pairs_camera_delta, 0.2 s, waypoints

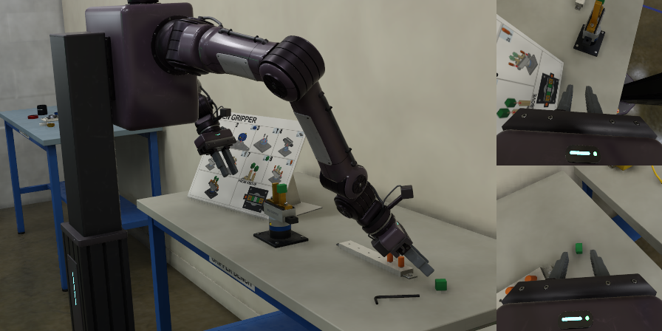R 370 210 1558, 72 68 14, -2 22 -97, 42. L -54 16 2105, 43 87 -23, -73 18 -66, 24. Base. Camera 621, -5 -97 -22

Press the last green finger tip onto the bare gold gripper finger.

R: position x=+0 y=+0 z=+1 | base forward=+0 left=+0 turn_left=+0.0
